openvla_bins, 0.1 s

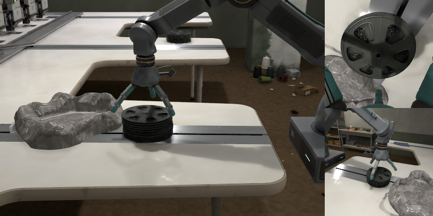R -52 4 1372, 0 94 34, -18 33 -93, 142, tips 0 -107 129, 93 53 131, -94 54 131. Camera 552, -1 -94 -34

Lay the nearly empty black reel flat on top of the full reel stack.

132 113 122 128 128 128 255 128 128 128 128 128 128 128 128 128
